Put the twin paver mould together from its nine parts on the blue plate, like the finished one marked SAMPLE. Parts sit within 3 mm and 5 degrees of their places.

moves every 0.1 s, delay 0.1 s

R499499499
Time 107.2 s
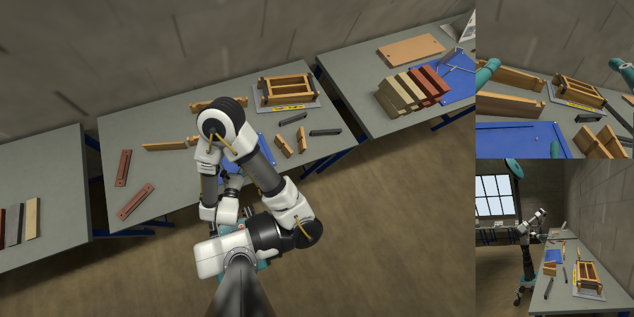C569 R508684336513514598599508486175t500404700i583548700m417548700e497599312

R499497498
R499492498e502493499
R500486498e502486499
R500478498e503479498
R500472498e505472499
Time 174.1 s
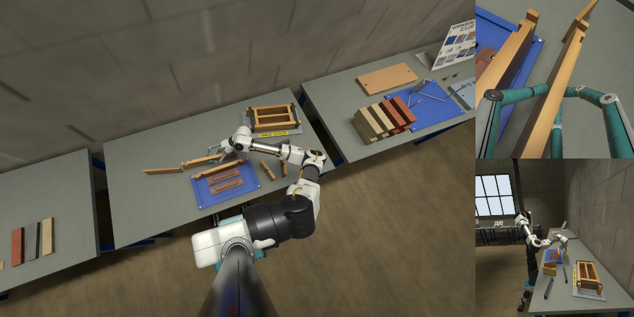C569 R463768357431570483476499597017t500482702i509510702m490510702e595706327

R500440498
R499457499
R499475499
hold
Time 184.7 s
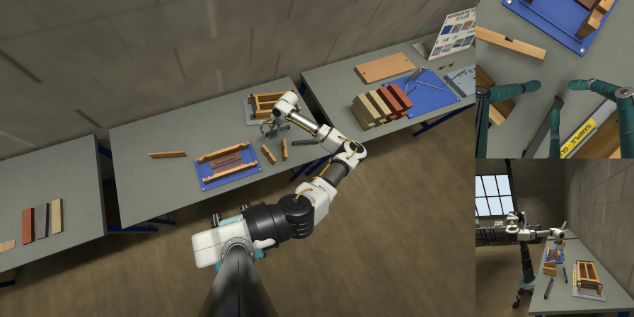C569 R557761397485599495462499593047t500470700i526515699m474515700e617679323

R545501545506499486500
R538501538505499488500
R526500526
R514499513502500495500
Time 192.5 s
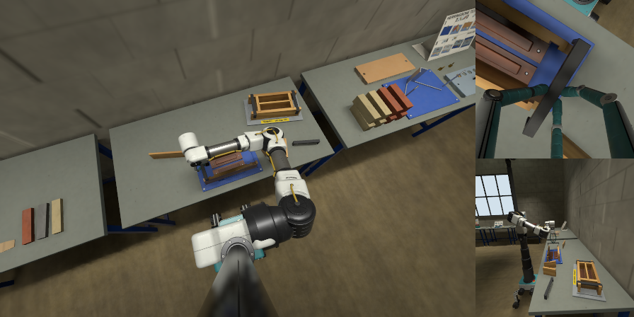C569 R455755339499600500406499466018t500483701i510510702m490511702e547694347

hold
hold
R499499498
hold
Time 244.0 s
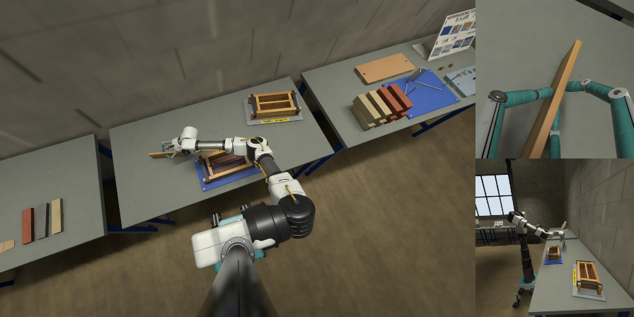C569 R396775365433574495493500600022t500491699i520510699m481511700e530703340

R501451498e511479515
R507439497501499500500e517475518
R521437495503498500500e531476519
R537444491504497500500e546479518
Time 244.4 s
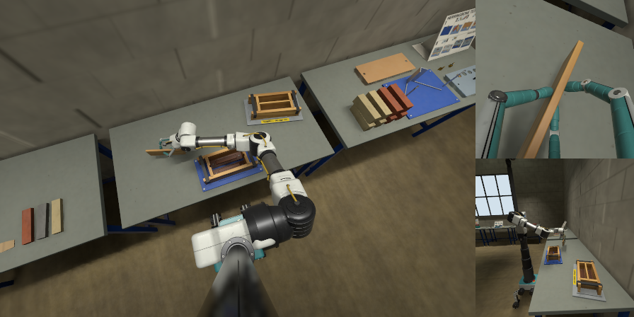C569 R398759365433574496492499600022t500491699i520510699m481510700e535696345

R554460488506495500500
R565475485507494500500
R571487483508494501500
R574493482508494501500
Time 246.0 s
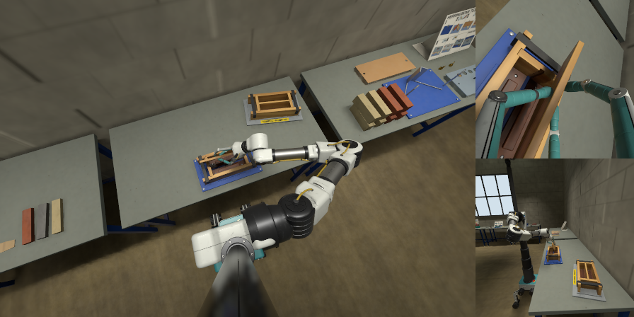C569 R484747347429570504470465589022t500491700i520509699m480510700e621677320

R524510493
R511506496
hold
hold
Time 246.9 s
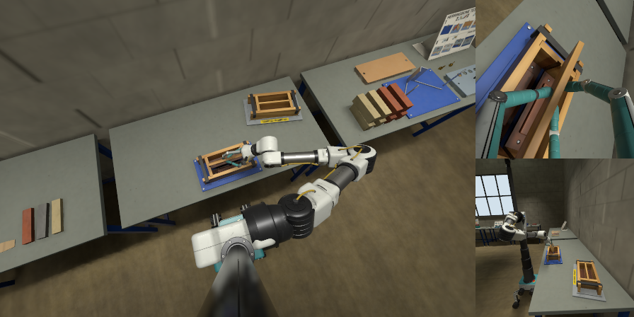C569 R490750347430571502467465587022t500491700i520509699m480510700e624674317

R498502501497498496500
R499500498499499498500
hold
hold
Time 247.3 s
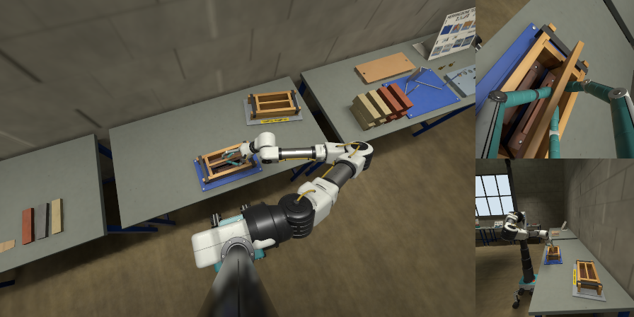C569 R491751347432573499464468588022t500491700i520509699m480510700e623674319

hold
R499501499
R499503498
R498504498
hold
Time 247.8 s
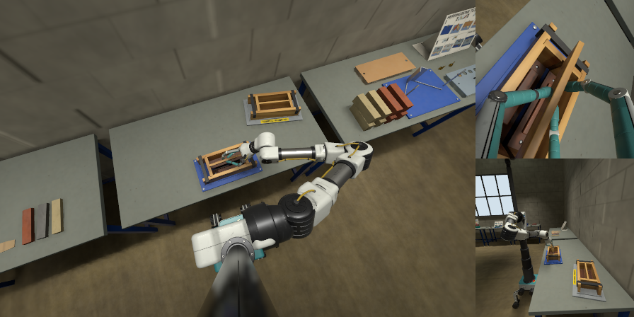C569 R491752347432573499464468587022t500491700i520509699m480510700e623675319

R497501498
R497500497e500497501
R498501498500500501500
R499501498500500502500
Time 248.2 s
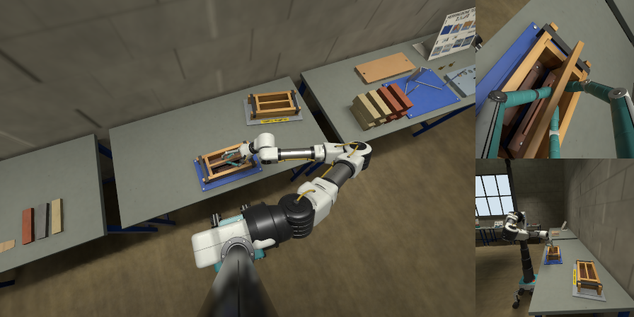C569 R490753347432573499464468587022t500491700i520509699m480510700e622675320

R501501498499500503500
R501500497
R501500496
R500500496499500500500
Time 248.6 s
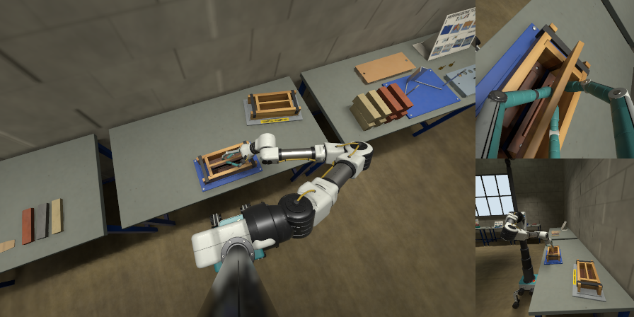C569 R490753346430571498465468588022t500491700i520509699m480510700e623674319

R498499501494500497500
R496498506488500494500
R494497511482500493500
R493498513479499492500
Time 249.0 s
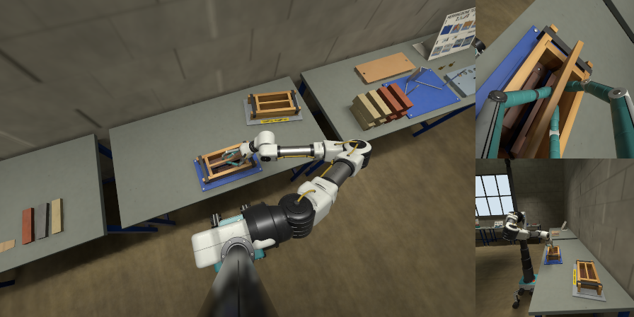C569 R490754348433574491464478591022t500491700i520509699m481510699e620673323

R493499514478499492500
R493499513479499492500
R494501509485500494500
R496503504491500497500
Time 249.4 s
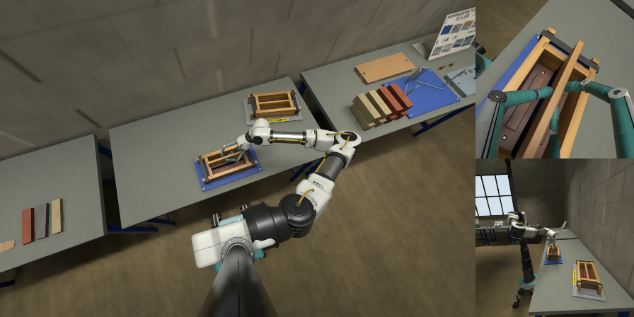C569 R489754351439575474462502593022t500491700i520509699m481510699e612673331

hold
R499501499
hold
hold
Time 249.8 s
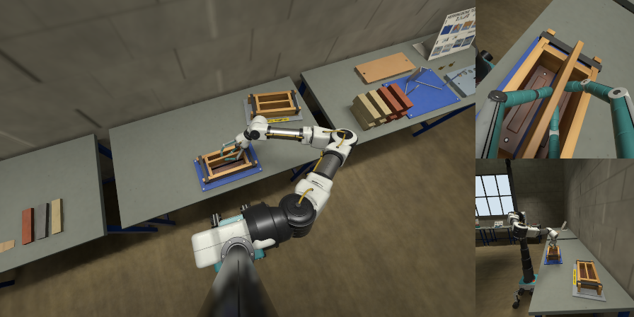C569 R489755351440575471462505593022t500491700i520509699m481510699e610674333

hold
R500503499
R500508499
R500515499e497503501
R500520498
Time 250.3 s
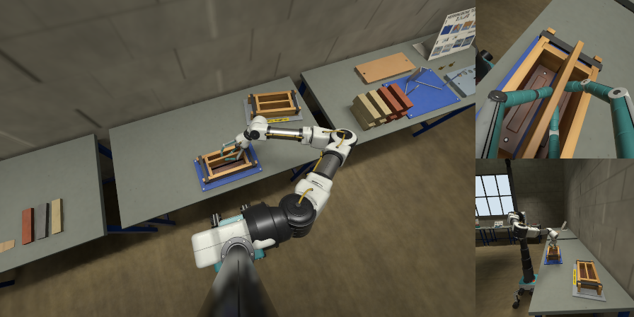C569 R489757351440575471462505592022t500491700i520509699m481510699e610674333

R500522498
R500523498
R500521498
R500519499
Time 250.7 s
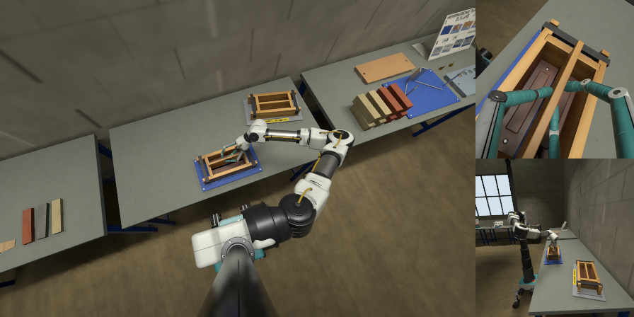C569 R489765351440575471462505593022t500491700i520509699m481510699e608677333

R500515499
R500511499
R500509498
R500508498
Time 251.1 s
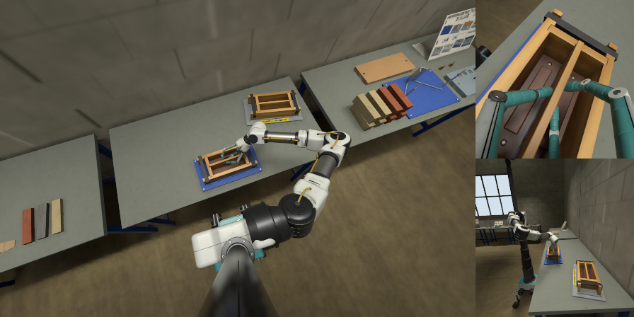C569 R489770351440575471462505592022t500491700i520509699m481510699e607679333

R499508498
R499507499
hold
hold
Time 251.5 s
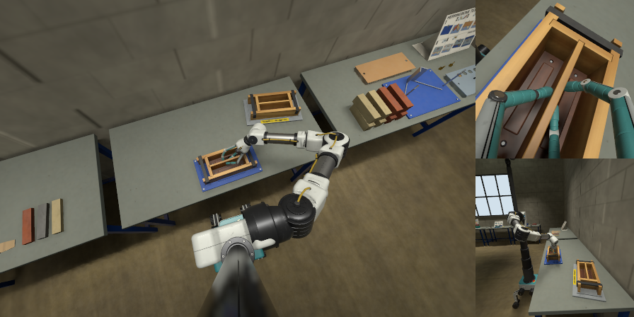C569 R489773351440575471462505593022t500491700i520509699m481510699e607681333

hold
Rt500490499i503502500m497502500
Rt500494498i505503500m495503500
Rt500494497i506504500m494504500
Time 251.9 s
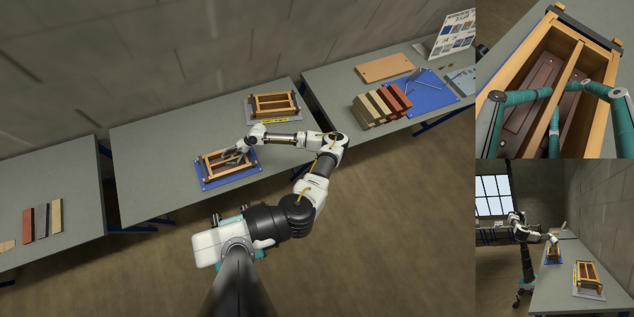C569 R489773352440575471462505593026t500486699i521509699m480510699e607681333

R499500498t500489500i503502500m497502500
Rt500490502i498500500m501500500
Rt500494502m503499500
Rt500500501i497500500
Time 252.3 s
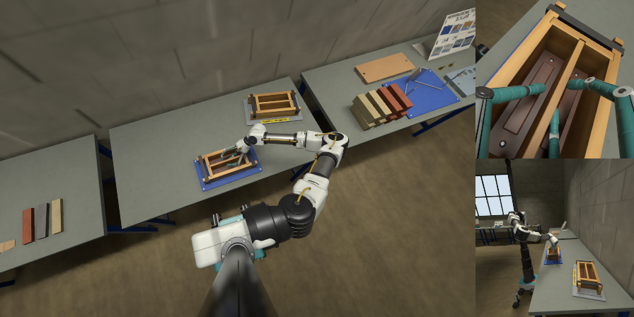C569 R489773351440575471462505593040t500474699i524512699m476513699e606681333

hold
hold
Ri499500500
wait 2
R500488498t500494500i506503500m495504500
R500477498t500488500i511506500m490506500
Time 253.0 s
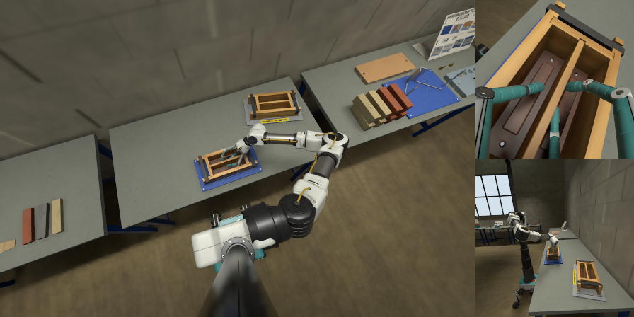C569 R489773351440575471462505593039t500474699i522513699m477513699e607681333

R500461498t500484500i514508500m486508500
R501451495t500485500i513508500m486508500e514477497
R507446487m491505500
R513447477
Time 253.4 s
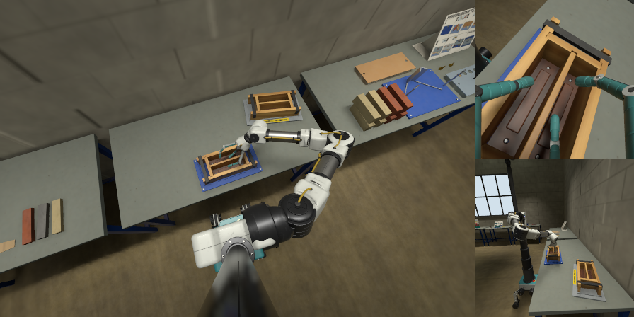C569 R490759350440575472463505593077t500455699i539522699m461522699e611674332

R520452468
R523457462
R523464462
R519470467
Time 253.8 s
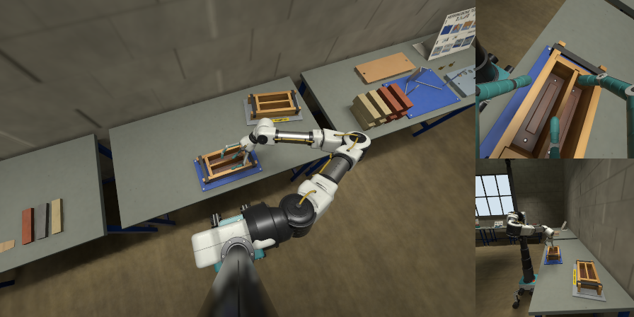C569 R497745340440575472463505593079t500454699i540523699m460523699e621667324

R513480477
hold
R502495494
hold
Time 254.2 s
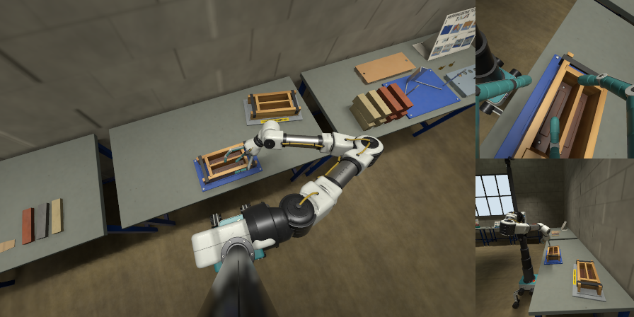C569 R500740335440575472463505593079t500454699i540523699m460523699e625664320

hold
hold
hold
hold
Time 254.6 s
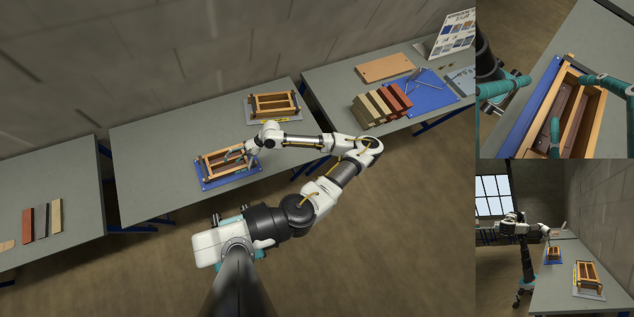C569 R500740335440575471462505593079t500454699i540523699m460523699e625664320

hold
hold
hold
hold
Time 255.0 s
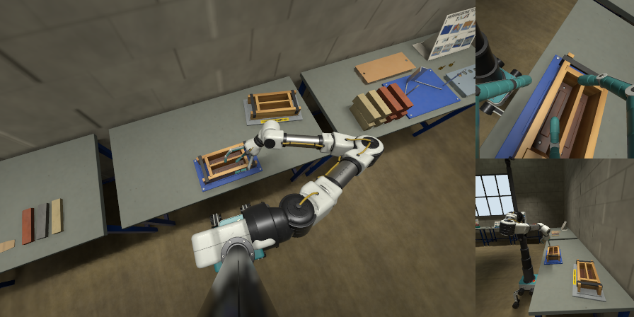C569 R500740335440575471462505593079t500454699i540523699m460523699e625664320

done
